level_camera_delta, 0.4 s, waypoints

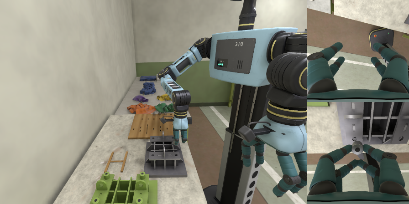R 114 437 629, 0 100 1, 1 -1 100, 18, tips 18 -17 130, 19 16 131, -19 6 127, -19 -6 127. L 246 272 262, 0 100 0, -20 0 98, 63, tips 19 39 131, 19 -40 131, -19 -40 131, -19 40 131. Base. Camera 583, -1 35 94, 100 3 0

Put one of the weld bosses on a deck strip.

R503542490498500501485t500515494i500475488m500488494r500512494 L500500501500500500499t500500500i500500500m500500500r500500500 B500500500
